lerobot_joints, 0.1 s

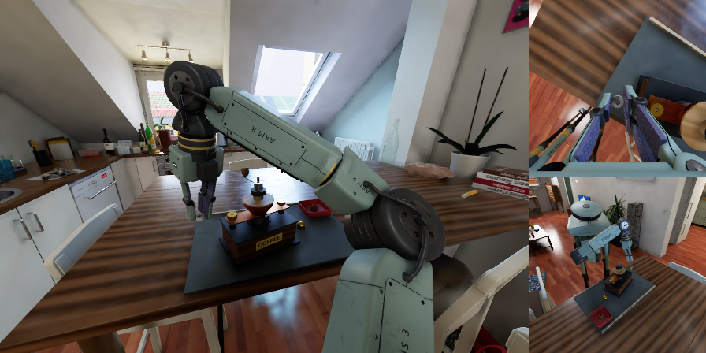R joints 26 120 -50 97 -58 108 30, 553 243 154, 12 20 -97, 86 -52 0, 18. Torso joints 600. Base. Head 13 19. Camera 247 21 352, 92 21 -32, 22 -97 0
{"j1.pos": 26.2, "j2.pos": 119.8, "j3.pos": -50.4, "j4.pos": 96.6, "j5.pos": -57.8, "j6.pos": 108.2, "j7.pos": 30.3, "grip.pos": 15, "t1.pos": 599.8, "forward.pos": 0.0, "left.pos": 0.0, "turn_left.pos": 0.0, "pan.pos": 12.9, "tilt.pos": 19.0}

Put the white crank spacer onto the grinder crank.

{"j1.pos": 26.9, "j2.pos": 122.1, "j3.pos": -47.4, "j4.pos": 91.1, "j5.pos": -58.6, "j6.pos": 110.8, "j7.pos": 27.0, "grip.pos": 13, "t1.pos": 600.0, "forward.pos": -0.1, "left.pos": 0.1, "turn_left.pos": 0.0, "pan.pos": 12.9, "tilt.pos": 19.0}
